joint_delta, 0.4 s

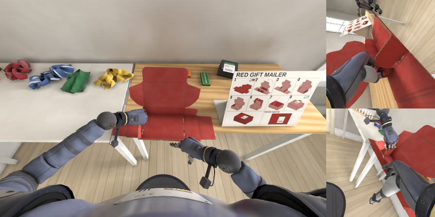R joints -24 37 -24 137 33 -48 -9, 280 -81 836, 7 25 -96, 66 72 23, 72, tips 15 -13 123, 15 105 124, 6 44 74, -10 40 65, -21 39 59. L joints 13 43 -40 117 47 -44 -59, 465 112 848, 62 -3 -78, 2 100 -2, 0, tips 12 -40 124, 17 -51 125, 6 -45 63, -10 -43 56, -22 -42 51. Torso joints 730. Base. Head 0 55. Camera 117 0 1431, 58 0 -82, 0 -100 0

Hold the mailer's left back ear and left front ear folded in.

R601460486519466343544501t500501501i500500500m500500500r500500501l500500501 L427501510502417617469500t508461477i509539474m500500500r500501500l501501500 T499 B500500500 E500500
